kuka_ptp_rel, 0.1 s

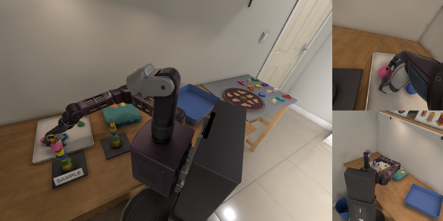R joints 85 22 -92 88 78 -42 49, 541 96 28, -21 37 -91, 87 49 0, 19, tips 14 17 91, 14 59 92, 6 37 55, -8 34 49, -18 34 45. Torso joints 524. Base. Camera -62 280 656, 28 -72 -63, -90 -43 10

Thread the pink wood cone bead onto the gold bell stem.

PTP_REL {A1 0.86, A2 1.01, A3 0.48, A4 1.54, A5 0.38, A6 -0.90, A7 0.48}
GRIP(3.6)
